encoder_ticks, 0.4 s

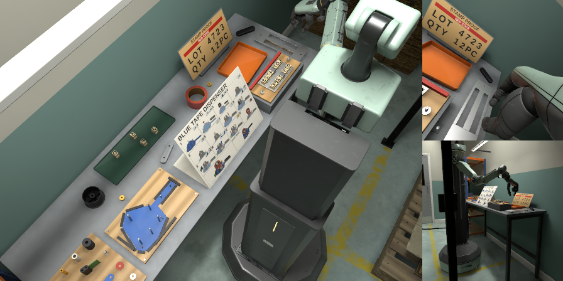R joints -22 47 64 34 -91 -57, 678 375 1031, 0 2 -100, 8 100 2, 14, tips 19 33 148, 21 79 150, 8 53 89, -14 48 79. Torso joints 707. Base. Camera -631 -64 2296, 40 30 -87, 57 -82 -2
1797,2580,2779,2432,1010,1404,14,19,33,148,21,79,150,8,53,89,-14,48,79,707,0,0,2048

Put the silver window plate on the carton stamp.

1797,2577,2788,2431,1006,1406,13,19,33,148,20,79,150,8,53,89,-14,48,79,707,66,0,2047
